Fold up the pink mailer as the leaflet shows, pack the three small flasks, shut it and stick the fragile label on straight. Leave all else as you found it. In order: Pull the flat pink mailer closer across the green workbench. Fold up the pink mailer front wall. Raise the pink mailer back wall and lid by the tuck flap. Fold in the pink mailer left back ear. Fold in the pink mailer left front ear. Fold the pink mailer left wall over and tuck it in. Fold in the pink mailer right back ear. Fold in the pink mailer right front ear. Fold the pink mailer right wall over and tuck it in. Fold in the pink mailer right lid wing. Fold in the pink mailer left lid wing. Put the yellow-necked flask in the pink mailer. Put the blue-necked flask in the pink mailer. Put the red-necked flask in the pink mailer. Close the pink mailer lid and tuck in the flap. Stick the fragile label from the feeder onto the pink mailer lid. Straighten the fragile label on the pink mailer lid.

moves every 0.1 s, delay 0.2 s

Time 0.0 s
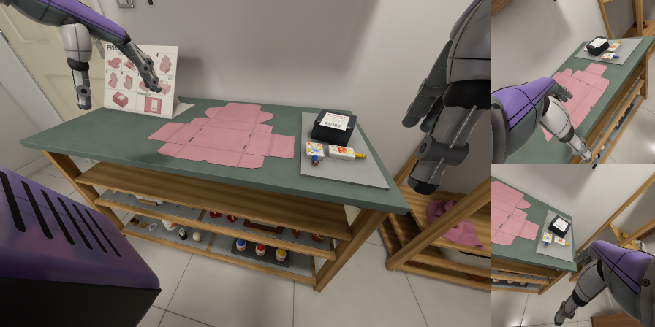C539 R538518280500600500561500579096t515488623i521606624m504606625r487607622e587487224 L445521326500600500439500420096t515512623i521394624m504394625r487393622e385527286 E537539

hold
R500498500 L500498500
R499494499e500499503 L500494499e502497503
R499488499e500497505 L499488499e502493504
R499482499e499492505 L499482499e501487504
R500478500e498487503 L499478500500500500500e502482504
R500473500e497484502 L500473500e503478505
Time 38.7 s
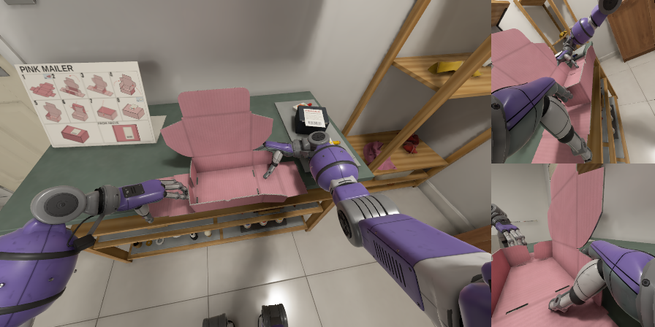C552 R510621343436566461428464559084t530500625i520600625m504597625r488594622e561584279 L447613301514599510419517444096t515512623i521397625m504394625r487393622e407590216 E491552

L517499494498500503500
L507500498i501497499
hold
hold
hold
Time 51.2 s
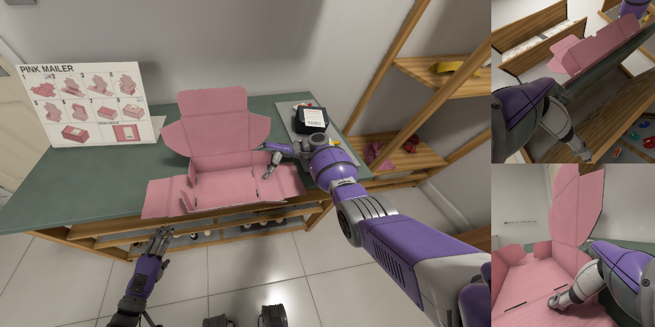C552 R510622343435566462428463559082t533501625i521600625m504597625r488594622e561585279 L435648280498569572484571432096t515512623i521394624m504394625r487393622e441588170 E491552

L489498492475479512500
L488492493472486507500e507500500
L489486495471497497500e446499499
L492483496471505488500e404495506
L496483496471511483500e393489521
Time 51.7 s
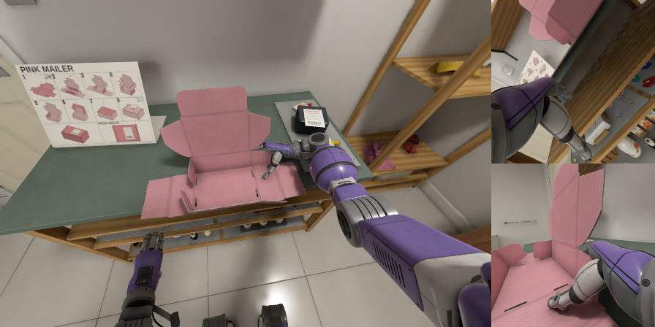C552 R509622343435566462428463559082t533502625i521600625m504597625r488594622e560585279 L427647274464588530501532405096t515512623i521394624m504394625r487393622e448586168 E491552

L497482496471514481500e398483534
L497482496471515480500e411479543
L498485497475515478500e430476542
L499489498483515475500e449475533
L503496501496512473500e474481512
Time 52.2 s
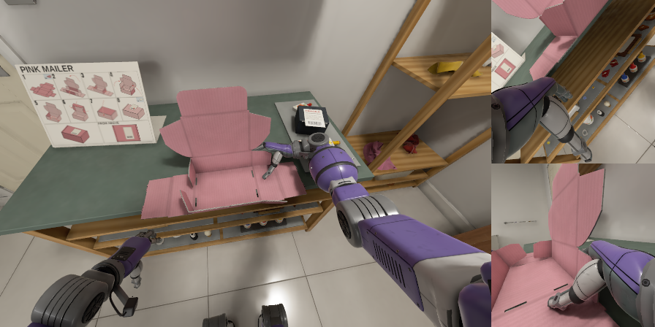C552 R510622343435566462428463559082t533502625i520600625m504597625r488594622e561585279 L426638270493599486482485403096t515512623i521394624m504394625r487393622e403578184 E491552

L506505504512507473500e499492491
L509513505523501474500e518504478
L508518505527497476500e533517477
L507519506529496478500e547531485
L508519507530497481500e558539496
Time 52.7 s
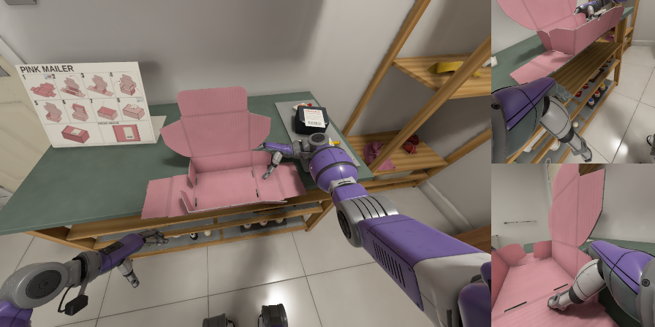C552 R510622343435566462428463559082t533502625i520600625m504597625r488594622e561585279 L431639271535594495463509407096t515512623i521394624m504394625r487393622e403576181 E491552

L510515509532497485500
L511511512535496491500
L512509514536495496500
L513507515536494499500e536524531
L512506516535494500500e524519538
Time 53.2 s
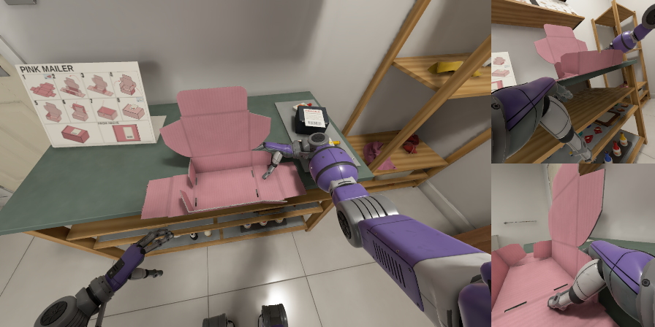C552 R510622343435566462428463559082t533502625i520600625m504597625r488594622e561585279 L437646277557569545478566428096t515512623i521394624m504394625r487393622e432595185 E491552

L511507517535494501500e516517548
L509505515528495501500e508513546
L505503509515497501500
hold
L500501500
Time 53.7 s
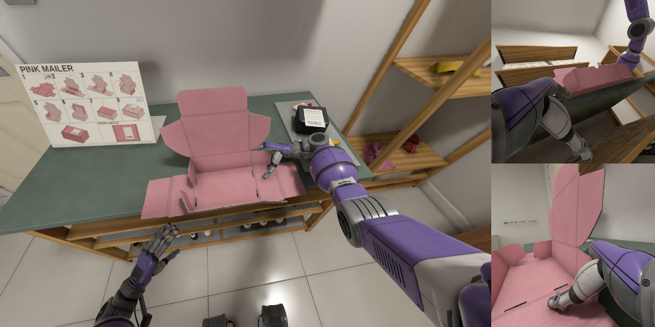C552 R510621343435566462428464559082t533501625i521600625m504597625r488594622e561585279 L442646286551531580484595473096t515512623i521394624m504394625r487393622e440602205 E491552

hold
L500501504
L501501514
L501500522500501500500
L501500524
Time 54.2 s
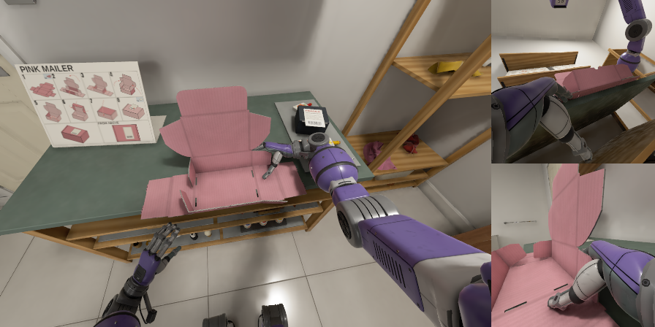C552 R510621343435566462428463559082t533502625i520600625m504597625r488594622e561585279 L442647287551531580484595474096t515512623i521394624m504394625r487393622e439602207 E491552

L500495519499501499500
L500483511497501497500
L497473504491500494500
L492470500482500490500
L488469498475500488500m499499500e492489454
